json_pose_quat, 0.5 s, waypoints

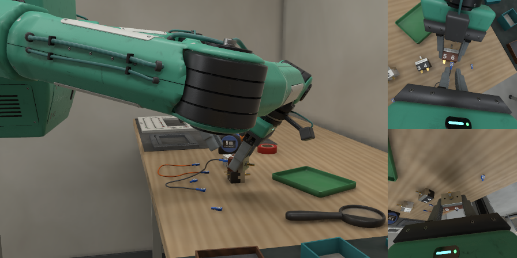R 523 -60 898, -43 25 -86, -50 -87 0, 45. L 472 -43 937, 44 -25 -86, -50 -87 0, 15. Camera 349 -927 1150, 8 98 -20, 100 -9 -1
{"right": {"position": [0.523, -0.060, 0.898], "rotation": [0.068, -0.933, 0.249, 0.251], "gripper": 0.045}, "left": {"position": [0.472, -0.043, 0.937], "rotation": [0.067, 0.932, -0.249, 0.254], "gripper": 0.015}}

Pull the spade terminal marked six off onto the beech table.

{"right": {"gripper": 0.035}, "left": {"position": [0.488, -0.049, 0.906], "rotation": [0.066, 0.933, -0.245, 0.255]}}
